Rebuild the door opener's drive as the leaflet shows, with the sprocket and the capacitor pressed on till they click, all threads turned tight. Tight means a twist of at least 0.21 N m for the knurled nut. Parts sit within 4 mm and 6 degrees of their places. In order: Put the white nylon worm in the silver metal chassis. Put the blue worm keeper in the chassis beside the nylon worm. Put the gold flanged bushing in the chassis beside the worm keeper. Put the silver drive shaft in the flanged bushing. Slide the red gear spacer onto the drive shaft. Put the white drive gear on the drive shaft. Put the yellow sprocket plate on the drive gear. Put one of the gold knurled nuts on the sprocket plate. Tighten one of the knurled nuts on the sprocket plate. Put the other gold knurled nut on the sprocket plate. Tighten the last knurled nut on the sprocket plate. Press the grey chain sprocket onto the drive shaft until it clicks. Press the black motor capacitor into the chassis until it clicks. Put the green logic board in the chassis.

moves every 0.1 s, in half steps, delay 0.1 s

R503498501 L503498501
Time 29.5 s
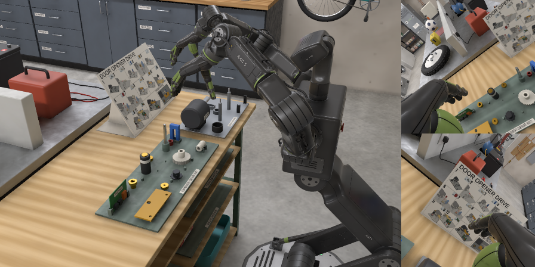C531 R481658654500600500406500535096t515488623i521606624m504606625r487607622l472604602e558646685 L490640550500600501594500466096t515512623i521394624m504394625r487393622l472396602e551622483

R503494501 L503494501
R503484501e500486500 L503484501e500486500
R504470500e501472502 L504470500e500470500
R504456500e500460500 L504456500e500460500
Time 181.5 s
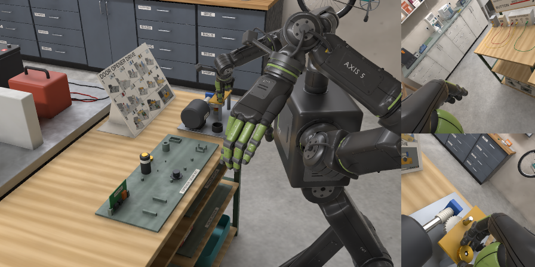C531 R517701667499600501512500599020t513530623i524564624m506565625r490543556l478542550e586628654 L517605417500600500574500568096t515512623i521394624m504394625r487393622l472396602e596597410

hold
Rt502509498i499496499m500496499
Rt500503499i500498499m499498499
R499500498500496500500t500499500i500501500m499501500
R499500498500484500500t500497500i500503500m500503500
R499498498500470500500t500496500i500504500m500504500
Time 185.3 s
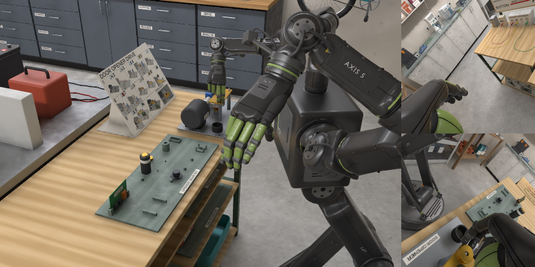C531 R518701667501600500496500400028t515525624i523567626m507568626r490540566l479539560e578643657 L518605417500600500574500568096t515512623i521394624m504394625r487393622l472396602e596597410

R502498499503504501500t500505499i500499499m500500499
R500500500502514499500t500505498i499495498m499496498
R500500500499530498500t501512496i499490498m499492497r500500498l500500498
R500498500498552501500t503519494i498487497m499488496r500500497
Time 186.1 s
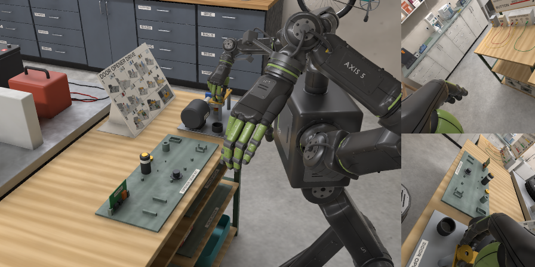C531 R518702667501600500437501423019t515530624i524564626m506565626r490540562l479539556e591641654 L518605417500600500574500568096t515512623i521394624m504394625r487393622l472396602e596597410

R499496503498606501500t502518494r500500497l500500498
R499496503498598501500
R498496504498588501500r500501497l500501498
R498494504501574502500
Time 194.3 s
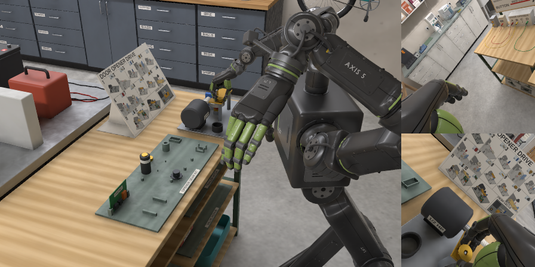C531 R518702667501600499403501526020t516530624i524565625m506564625r490542556l478541551e601613643 L518605417500600500574500568096t515512623i521394624m504394625r487393622l472396602e596597410

R495496503500526500500e449440486
R494496499499524498500
R496496498497532499500e511508502
R497498499498550501500e548554513
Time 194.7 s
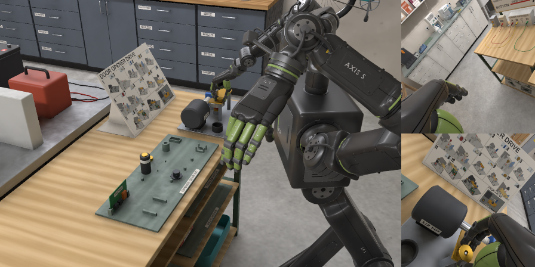C531 R518702667501600499410502544020t515530624i524565625m506564625r490543556l478542551e592602641 L518605417500600500574500568096t515512623i521394624m504394625r487393622l472396602e596597410

R497498499500562500500
R497498499499572498500
R496498501499588498500
R496498501499598498500
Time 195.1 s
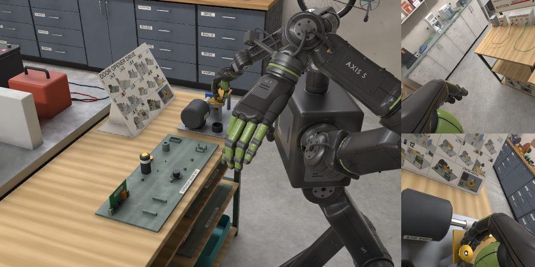C531 R518702667500600499441501581020t514530624i524565625m506564625r490543556l478542551e599614645 L518605417500600500573500568096t515512623i521394624m504394625r487393622l472396602e596597410

R496498501499592498500
R497498499499578498500
R497498499499558498500
R497500499499538498500t503520493i499492498
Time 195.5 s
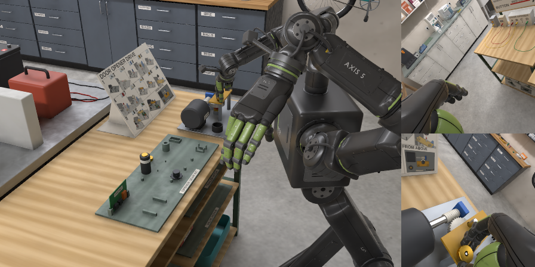C531 R517701667499600500500500600020t513530624i523564625m506564625r490543556l478542551e589622652 L518605417500600500574500568096t515512623i521394624m504394625r487393622l472396602e596597410

R499498498499520498500
hold
hold
Rt504518494m500492497
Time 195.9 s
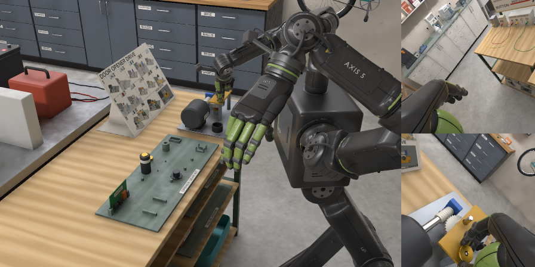C531 R517701667500600500512500599020t513530624i524564625m506564625r490543556l478542551e585625654 L518605417500600500574500568096t515512623i521394624m504394625r487393622l472396602e596597410

R497498499500496500500t502508498i499497499m500496499
R497498499500484500500t500499500i500501500m500501500
R499498498500470500500t500498500i500503500m500503500
R500498500500448500500t500496500i500505500m500505500
R500498500501428502500t500495500i500505500m500506500r500499502l500499501
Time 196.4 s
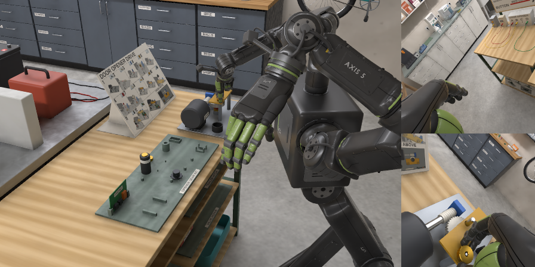C531 R517701667500600500501500600024t513527624i524566625m505566625r490543556l478542551e587623653 L518605417500600500574500568096t515512623i521394624m504394625r487393622l472396602e596597410

R500498500501410502500t501495500m501503500r500498506l501498505
R501498497503402501500r500498505l500499504
R502496499503412501500t501499500r500499507l501498504
R502498499501430502500t501501500l501498503
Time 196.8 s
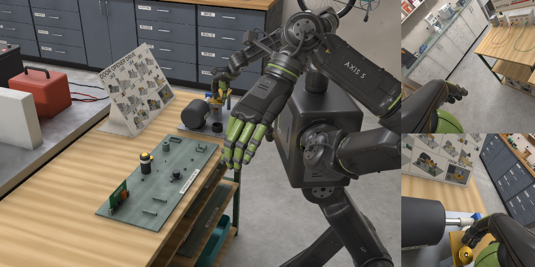C531 R517701667501600499443501582034t514522624i524571625m506571625r490541561l478540555e597615646 L518605417500600500574500568096t515512623i521394624m504394625r487393622l472396602e596597410

R500498500501440502500l501499503
R498498501501448502500r500500502
R497496502502462503500l500500501
R496496505502474503500l500500501
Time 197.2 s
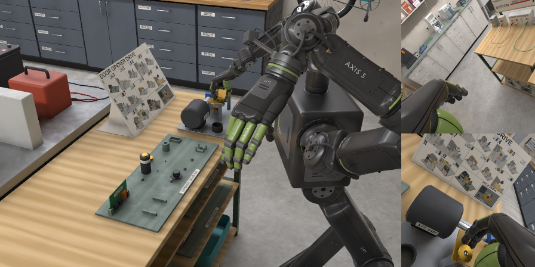C531 R518702667501600499412501547033t515523624i524571625m506571625r490540565l479539558e593603641 L518605417500600500574501568096t515512623i521394624m504394625r487393622l472396602e596597410

R496498501501478502500
R497500495500476500500
R499500496498476501500
R502500499500478500500
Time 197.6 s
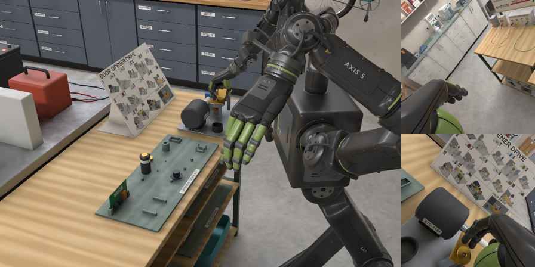C531 R517701667500600500405500530033t515523624i524571625m506571625r490540566l478538559e572591637 L517605417500600500574500568096t515512623i521394624m504394625r487393622l472396602e596597410

R502500499500478500500
R501500497500478500500
R501500497500470500500
R499498498502440499500
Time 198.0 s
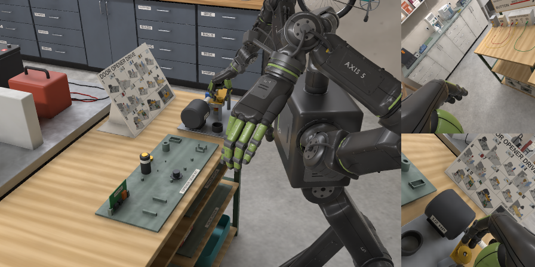C531 R518701667500600500401500513033t515523624i524571625m506571625r490540566l478539559e566590636 L518605417500600500574500568096t515512623i521394624m504394625r487393622l472396602e596597410

R500500500502408499500
R502502499502396499500
R503500498500394500500e460544527
R502498499500394500500
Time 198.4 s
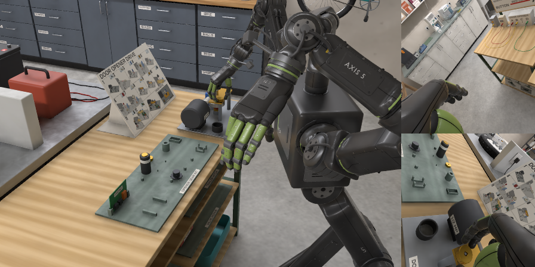C531 R518702667500600501410501456033t515523624i524571625m506571625r490540566l478539559e558596640 L518605417500600500574500568096t515512623i521394624m504394625r487393622l472396602e596597410

R502498499500398500500
R501498497500406500500
R502498496502420499500e468528510
R501498497502442499500
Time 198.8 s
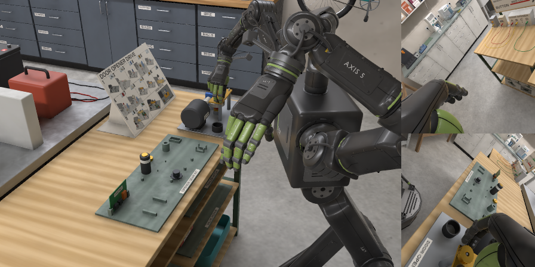C531 R518701668500600500465500406033t515523624i524571625m506571625r490540566l478539559e551605645 L517605417500600500574500568096t515512623i521394624m504394625r487393622l472396602e596597410

R501498497500462500500
R501498497500482500500
hold
hold
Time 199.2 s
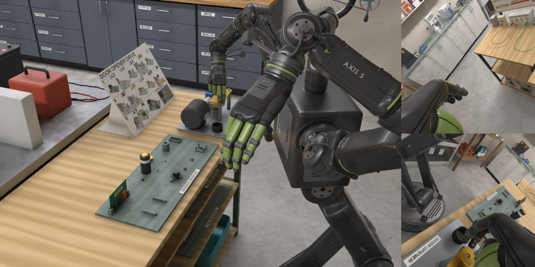C531 R518701668501600500497500400033t515523624i524571625m506571625r490540566l478539559e547607645 L517605417500600500574500568096t515512623i521394624m504394625r487393622l472396602e596597410

hold
R499500498499500503500t500507500i500494500m500493500
Rt500512500i500489500m500488500
R501498497498502501500t500512500i500489500m500488500
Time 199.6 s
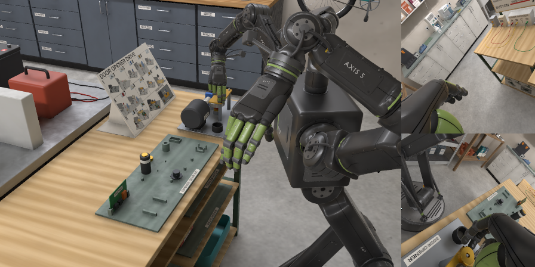C531 R518702668500600500497500400026t515527624i524567625m506567625r490540566l478539559e547608645 L517605417500600500574500568096t515512623i521394624m504394625r487393622l472396602e596597410

Rt501505498i499500499m500498498
R502500499500502500500t502518493i499497498m499493495r500500497l501501498
R500500500500504500500t504531487i498491496m499487493
R499498498500516500500t504531487i498489496m499485493r500500497l501501497
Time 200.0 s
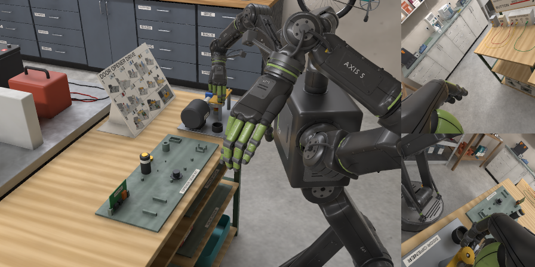C531 R518702668499600500495500400020t515529624i523563625m506566625r490540565l479539558e548608646 L517605417500600500574500568096t515512623i521394624m504394625r487393622l472396602e596597410

R499496496500530500500t503531487i498487495m499482492r500500497
R499496496500550500500t502524492i499490497m499485495r500500497l500500498
R498496497500570500500t501522492i499491497m500487495r500500497l500500498e521472488
R498496497499588498500t501522492r500500497l500500498
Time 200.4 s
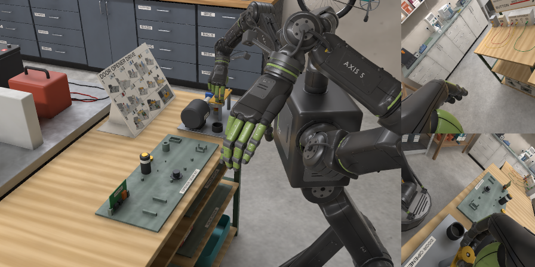C531 R518702668499600500467500406019t516530624i524562624m505565625r490540561l479540555e551606645 L517605417500600500574500568096t515512623i521394624m504394625r487393622l472396602e596597410

R496496498499600498500t501524491m500487494r500501497l500501498
R497496499500604500500t502527490i498489497m500485494l500501498
R496496501500602500500t502530488i498488496m500484493r500501498l500501498
R497496502500592500500t502531487i498487495m499483492r500501498e531464474
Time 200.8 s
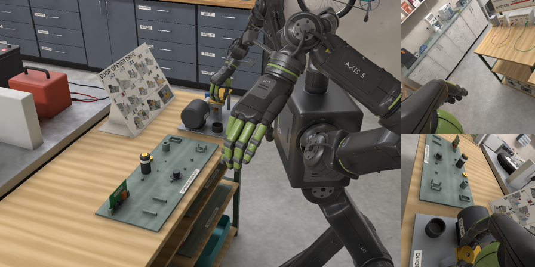C531 R518702667500600500412500452019t516530624i524563625m506566625r490541558l478541552e557597641 L518605417500600500574500568096t515512623i521394624m504394625r487393622l472396602e596597410

R495496503500580500500l500501499
R495496503500568500500r500501499
R495496506500560500500
R495496506501554502500
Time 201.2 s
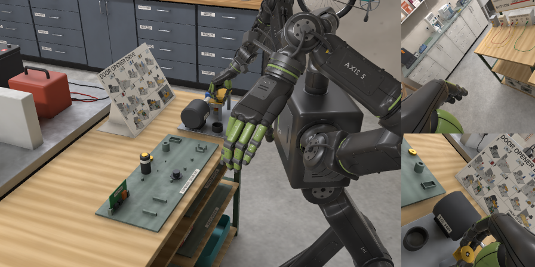C531 R518702667500600500400500508018t516530624i524562624m505565625r490542556l478542551e565591637 L518605417500600500573500568096t515512623i521394624m504394625r487393622l472396602e596597410

R497494507503550501500
R498496504499540498500
R498496504499528498500e611566524
R498496504502522499500
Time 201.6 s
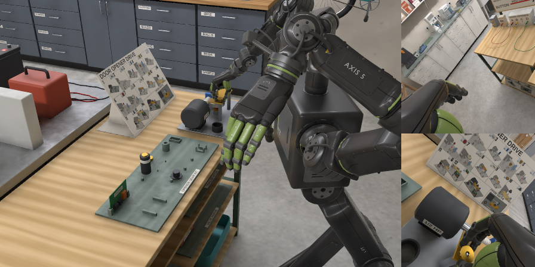C531 R518702666501600499409501542018t516530624i524562624m505564625r490542556l478542551e589599640 L517605417500600500573500568096t515512623i521394624m504394625r487393622l472396602e596597410

R498496504503520501500
R498496504503524501500
R498496504502536499500
R498496504499546498500
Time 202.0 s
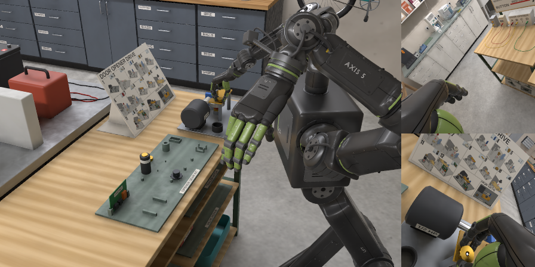C531 R518702667500600500417500556018t516530624i524562624m505564625r490542556l478542551e598609643 L518605417500600500573500568096t515512623i521394624m504394625r487393622l472396602e596597410

R498496504500552500500t500531487m501484493r499501500
R499496503502554499500
R499496503501554497500
R498498501499554498500
